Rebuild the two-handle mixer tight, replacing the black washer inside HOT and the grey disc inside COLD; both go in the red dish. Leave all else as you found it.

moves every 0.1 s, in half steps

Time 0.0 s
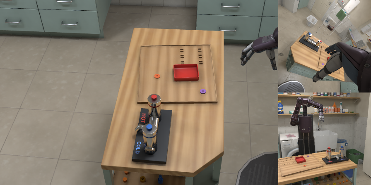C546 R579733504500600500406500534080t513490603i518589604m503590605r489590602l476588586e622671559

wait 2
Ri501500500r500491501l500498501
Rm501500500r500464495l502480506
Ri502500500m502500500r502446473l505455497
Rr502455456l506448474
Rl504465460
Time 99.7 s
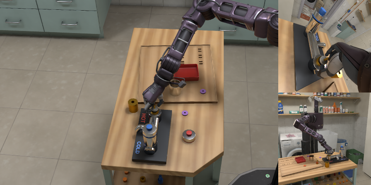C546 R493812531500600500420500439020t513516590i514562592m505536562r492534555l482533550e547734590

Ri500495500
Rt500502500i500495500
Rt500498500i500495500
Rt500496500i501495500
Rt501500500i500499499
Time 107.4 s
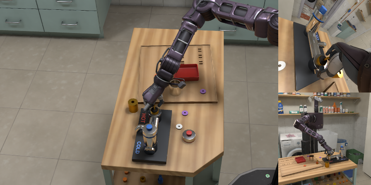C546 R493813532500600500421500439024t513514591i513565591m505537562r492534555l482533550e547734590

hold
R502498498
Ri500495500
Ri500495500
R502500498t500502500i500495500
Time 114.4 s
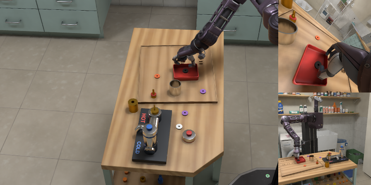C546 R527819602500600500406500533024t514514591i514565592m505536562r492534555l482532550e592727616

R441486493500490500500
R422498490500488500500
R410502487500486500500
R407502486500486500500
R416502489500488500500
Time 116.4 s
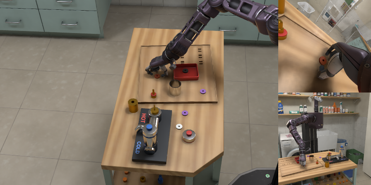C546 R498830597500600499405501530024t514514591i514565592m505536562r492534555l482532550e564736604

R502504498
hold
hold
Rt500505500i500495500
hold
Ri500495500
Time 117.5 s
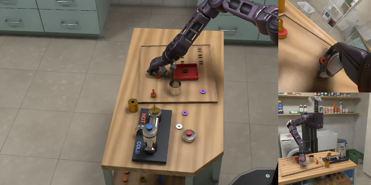C546 R498830597500600500405500530016t514516591i515554592m505536562r492534555l482532550e564736604

Ri501495500
Ri500495500
Ri500495500
Ri500495500
Rt500501499i500499499
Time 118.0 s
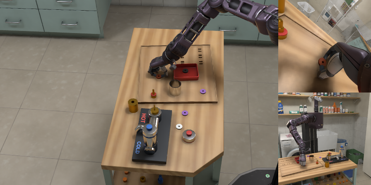C546 R498830597500600500405500530015t513515591i515548592m505536562r492534555l482532550e564736604

Rt500504499i500498498m500500499r500500499l500501499
Rt500506499i501496497m500500497r500500497l501500498
Rt500504499i501496498
R500496500t500504499i501494497m500500497l501500498
R500490500m500500497r500500498l500500498
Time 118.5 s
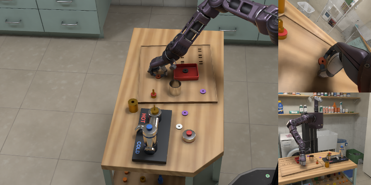C546 R498830597500600500405500530013t514518591i515550592m505536559r492534553l483533548e564736604

R500482498r500500498l500500498
R499476496500496500500
R500470488500492500500m500500497r499500498l500500498
R499464476500486500500
R498458454500478500500r500500498l500501498
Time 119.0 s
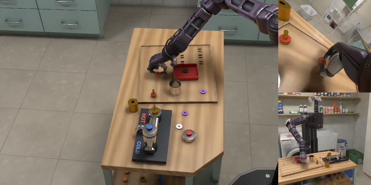C546 R497823594500600500403500523012t514518591i515550592m505537554r491534550l482533545e567734606

R495452432500470500500
R497448412500462500500m500501499r500501498
R495446398500458500500
R494446392500456500500
R494450388500454500500
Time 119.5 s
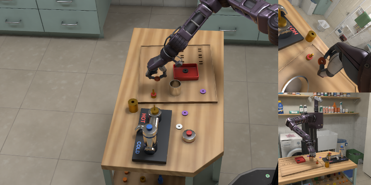C546 R496811575500600500400500494013t514518591i515550592m505537553r492535548l482534544e567731606

R494454386500454500500
R494458386500456500500
R493466384500456500500
R493478382500456500500
R495488394498460500500
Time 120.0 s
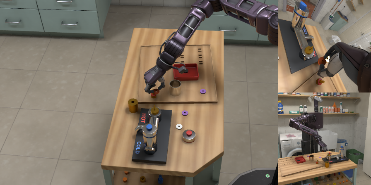C546 R494802544500600501411500454013t514518591i515550592m505538553r492535548l482534544e558731600

R495494412498468500500
R498502436500476500500e466498470
R499510460500484500500
R499510480500490500500
R503506492
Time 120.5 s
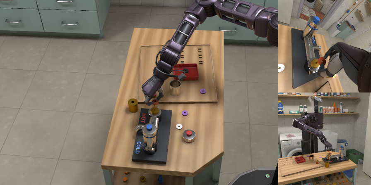C546 R493803532500600500420501440013t514518591i515550592m505538553r492535548l482534544e550732593

hold
hold
hold
R498500498500500498500
R496502497499500494500
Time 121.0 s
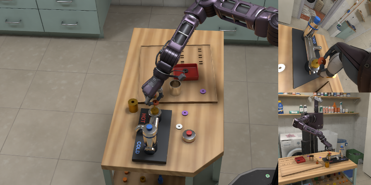C546 R493803532501600500420501440013t514518591i515550592m505538553r492535548l482534544e550732593

R495504495499500492500
R495504495501500494500
R498504496501500496500
R500506498
R502508500500500498500
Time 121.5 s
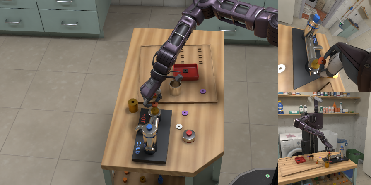C546 R492805531506600500421505439013t514518591i515550592m505538553r492535548l482534544e548732591

R502510498
R502512498
R502516498
R502520500
R502522500
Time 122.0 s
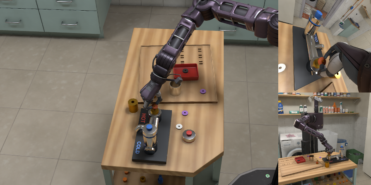C546 R492809531506600500421505439013t514518591i515550592m505538553r492535548l482534544e547733590

R502522498t498503498m500500499r500501499l500501499
R502520498
R502512498
hold
hold
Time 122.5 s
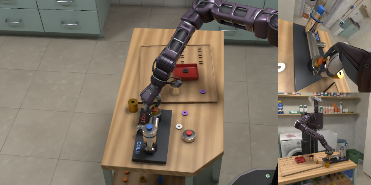C546 R492813531506600500421505440013t513518591i515550592m505538552r492536547l482535543e546735589

hold
Rt500502499i501497499
Rt501500500i500499500
Rt500498500i500502500
Rt499495500i499504500
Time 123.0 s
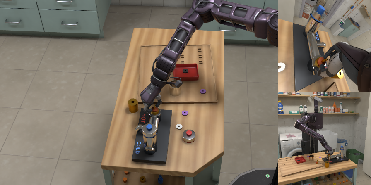C546 R492813531506600500421505440014t513517591i515550592m505538552r492536547l482535543e546735589

Rt499490500i498516499m500499502r500500501l500500501
Rt499495499i498514499m500499506r500499504l501498502
Rt501501499i499510499m500498506r500499503l500499504
Rm500499506r500499505l500499503
R502488500m500500505r500499504
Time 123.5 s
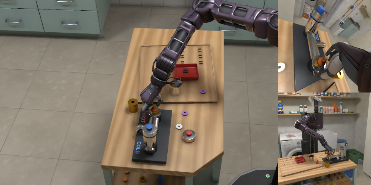C546 R492813531506600500421505440024t513513591i513565592m505535559r492534552l482533546e546735589

R502470500r500499504l500500501
R506452497500494500500m500501502r500500502l500500501
R513444494500486502500r500500502l500500501
R527452491500478502500l500500501
R544470484498474502500l500500501
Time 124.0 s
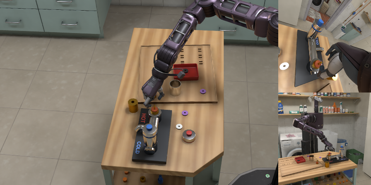C546 R495802530505600501427504432024t513514590i513565592m505536562r492534555l482533548e549731592

R560486478499470504500l501500502e516490518
R574498477499468504500
R577512474499464504500
R572530477498464502500
R560552480498466502500
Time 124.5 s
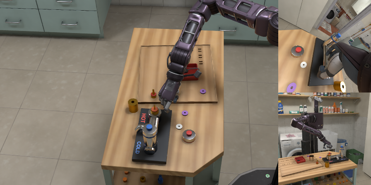C546 R511805525501600500450501414024t513514590i513565592m505536562r492534556l482533550e553731596

R545570486498474502500
R529580490500482502500
R517580492
R511570495
R508554497
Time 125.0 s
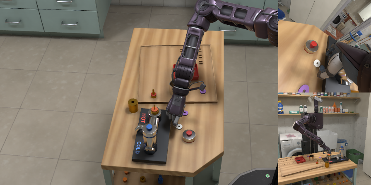C546 R517823523500600500459500409024t513514590i513565592m505536562r492534556l482533550e550739592

R504532498
R502514498
hold
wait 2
R500512500
R500526500
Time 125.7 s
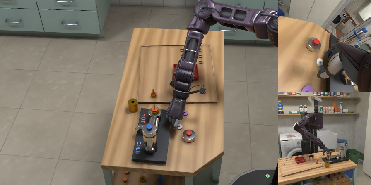C546 R517827523500600500459500409024t513514590i513565592m505536562r492534556l482533550e549741590

R500532500
R500526498
R502514498
hold
hold
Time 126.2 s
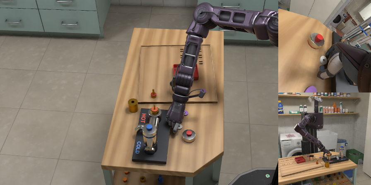C546 R517832523500600500459500409024t513514590i513565592m505536562r492534556l482533550e548744589

hold
Rt501504500i501495500
hold
Ri501495500
Rt500502500i500495500
Ri500495500
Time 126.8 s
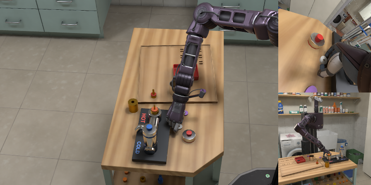C546 R517832523500600500459500409017t514518590i514560592m505536562r492534556l482533550e548744589

Rt500502500i500495500
Rt501503500i501495500
Rt501504500i501495500
Ri500497500
Rt499501499i500498499r500500499
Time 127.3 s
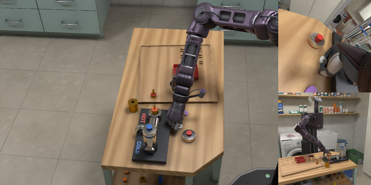C546 R517832523500600500459500409012t515521591i515554592m505536562r492534556l482533550e548744589

Rt500504498i501496497m500500498r500500497l500500498
Ri501495497m500500497
Rt500505499i501494498
R502494498t500504499i501494498m500500497r500500498l500500498
R502486498t500502499i501496499m500500497r500500498
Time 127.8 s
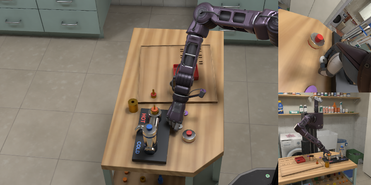C546 R517832523500600500459500409011t514522591i515554592m505536559r492534553l482533547e548744589

R502480498r500500498l500500498
R502476498r500501498l500501499
R502464498e501476508
R502450498
R496430501
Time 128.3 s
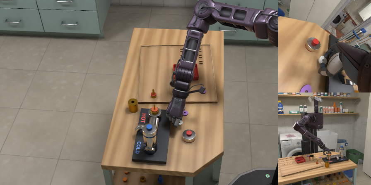C546 R517825523500600500459500409010t514522591i515554592m505536557r492534550l482534546e549739591

R492416501500502500500
R484414504500510500500
R479424507500520500500
R463438511500530500500
R450454516500536500500
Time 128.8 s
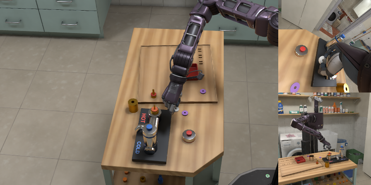C546 R512805525500600500448500414010t514522591i515554592m505536557r492535550l482534546e553732596

R436474520500538500500
R430488523500538500500
R436496520500534500500
R446500519500528500500
R463506513500522502500
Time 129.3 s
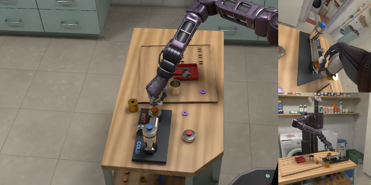C546 R496802530501600500425500433010t514522591i515554592m505536557r492535550l482534546e551732595

R477510507500516502500
R490508501e491498491
hold
hold
R504500499
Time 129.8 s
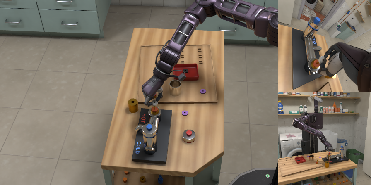C546 R493803531500600500421500439010t514522591i515554592m505536557r492535550l482534546e550732593

hold
R502502500502502498500
R500502500505502493500
R500504498507500491500
R500506498505500491500
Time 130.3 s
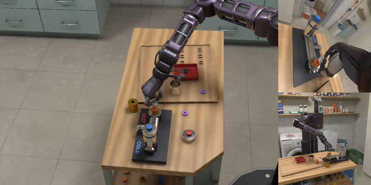C546 R493804532504600502421504439010t514522591i515554592m505536557r492535550l482534546e549731592

R500508498503500496500
R500508500
R502510498
R504510498
R504512498
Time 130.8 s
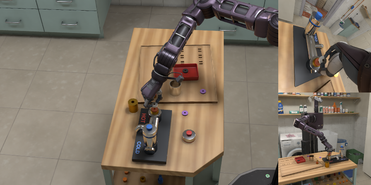C546 R493806532506600503421507440010t514522591i515554592m505536557r492535550l482534546e547732591

R502516500
R502520500
R502522500
R502516500
hold
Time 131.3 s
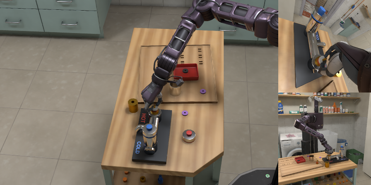C546 R493811532506600504421507439010t514522591i515554592m505536557r492535550l482534546e547734589

hold
hold
hold
Rt501501499i500497499
Rt500501500i500499500
Rt500499500i500501500
